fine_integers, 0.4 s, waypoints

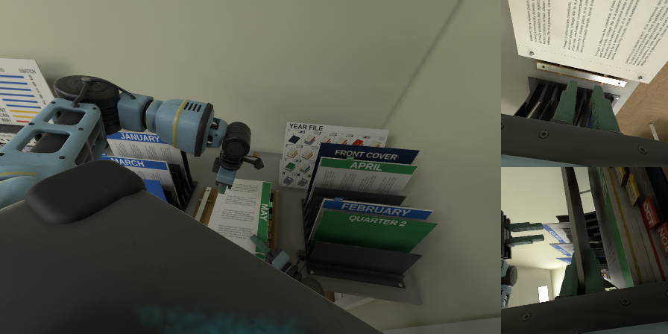R 323 152 92, 30 96 -1, 0 -1 -100, 5. L 383 309 209, -10 26 -96, -93 -38 0, 21. Base. Head 30 45. Camera 103 41 681, 61 35 -71, 50 -87 0
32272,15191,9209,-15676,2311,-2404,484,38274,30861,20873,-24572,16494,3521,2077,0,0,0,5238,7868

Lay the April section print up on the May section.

32293,15239,6940,-16221,1945,-2811,49,43199,25919,23709,-26873,17467,-547,2077,4,-2,1,5240,7864
